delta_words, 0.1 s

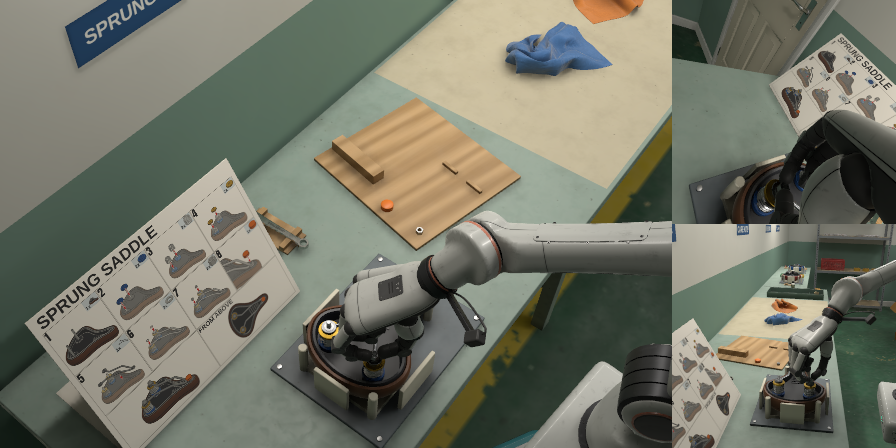R 55 1139 659, -3 100 -1, -100 -3 -1, 0, tips 23 52 154, 27 81 156, 9 63 106, -13 58 95, -30 57 85. Base. Camera 1256, 0 77 63, 100 1 0

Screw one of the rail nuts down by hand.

R right 0 tipaway 0t503500500i498501500m500500500r500500499l501500499 B500500500
